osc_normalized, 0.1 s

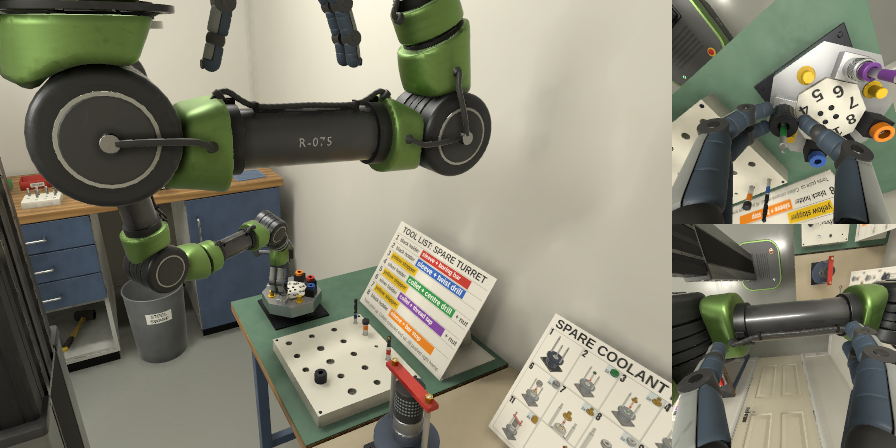R 257 -222 1616, 0 0 -100, 100 0 0, 126, tips 0 -75 146, 12 74 147, -12 74 147. L 469 457 920, 0 -1 -100, 62 78 -1, 28, tips 0 24 146, 12 -20 147, -12 -22 146. Base. Camera 85 -691 1639, 41 83 -39, 90 -44 0

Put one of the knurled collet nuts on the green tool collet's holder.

[0.000, 0.000, 0.000, 0.000, 0.000, 0.000, -1.00, 0.000, 0.000, 0.000, 0.000, 0.000, 0.000, 0.000, 0.000, 0.000, 0.003, -0.002, 0.001, 0.006, 0.006, 0.311, 0.50, 0.000, 0.000, 0.000, 0.000, 0.000, 0.000, 0.000, 0.000, 0.000, 0.000, 0.000, 0.000]
